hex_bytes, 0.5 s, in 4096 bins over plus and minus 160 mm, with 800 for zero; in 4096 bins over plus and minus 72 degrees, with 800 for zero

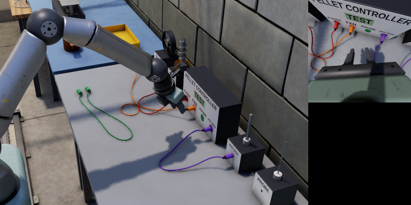R 91 813 1183, 37 87 33, 66 0 -75, 32. Base. Camera 925, 0 56 83, 100 -1 0

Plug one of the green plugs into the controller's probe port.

6F714A7849537FB5B2B4F800800800
